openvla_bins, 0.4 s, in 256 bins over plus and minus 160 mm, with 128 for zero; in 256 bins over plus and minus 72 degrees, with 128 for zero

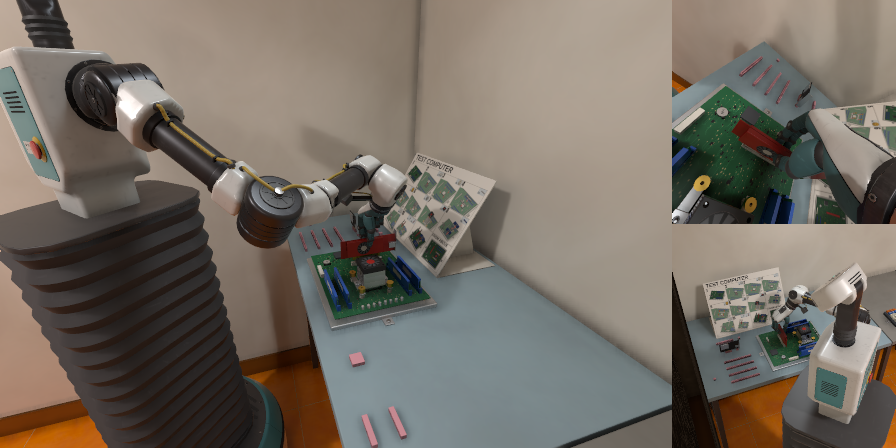R 93 47 893, 6 91 41, -25 -38 89, 9, tips 16 35 124, 24 59 125, 7 59 125, -10 43 56, -22 42 51. Base. Camera 510, -6 -91 -41

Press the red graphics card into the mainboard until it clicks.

129 134 130 128 128 127 0 128 128 128 128 128 128 128 128 128 128 128 128 128 128 128 128 128 128
